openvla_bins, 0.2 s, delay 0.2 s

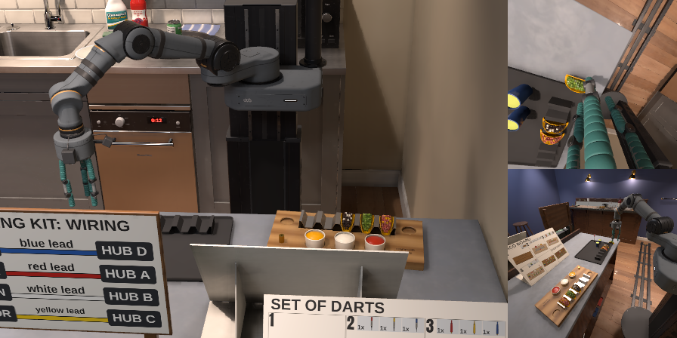R -469 80 1923, 4 88 48, -86 -21 46, 56. Base. Camera 1917, -3 -88 -48

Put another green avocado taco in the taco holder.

128 131 129 128 128 128 112 128 128 128
